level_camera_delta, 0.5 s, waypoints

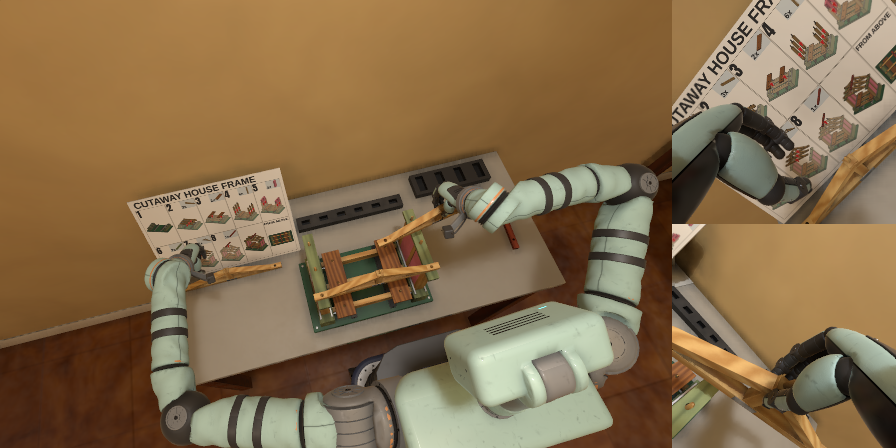R 229 799 407, 1 100 1, -33 0 94, 11, tips 11 28 106, 19 51 105, 4 52 106. L -377 983 340, 3 100 -3, 17 -4 -98, 31, tips 13 -17 104, 18 -61 106, 3 -62 105. Base. Camera 1175, -2 91 42, 100 2 0

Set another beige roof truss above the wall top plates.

R350513440500509501489t502519494i499491497m499491496 L500500500500500500501t500500500m500499500 B500500500
